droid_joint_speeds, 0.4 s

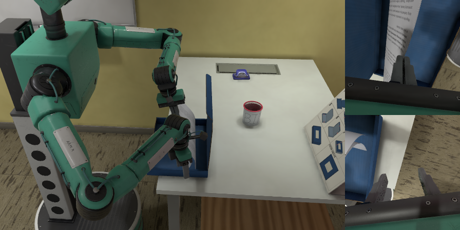R joints 56 49 -67 113 64 -93 33, 537 -234 122, 9 0 -100, 43 -90 4, 60. L joints 78 23 -88 116 65 -93 2, 496 19 183, 24 0 -97, -97 -1 -24, 2. Torso joints 621. Base. Camera 591 -1124 1030, -8 80 -59, 100 8 -2

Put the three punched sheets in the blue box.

[0.00, 0.00, 0.00, 0.00, 0.00, 0.00, 0.00, 0.45, -0.12, -0.07, -0.34, 0.40, -0.80, -0.15, 0.51, 1.00, -0.002, 0.000, 0.000, 0.000]
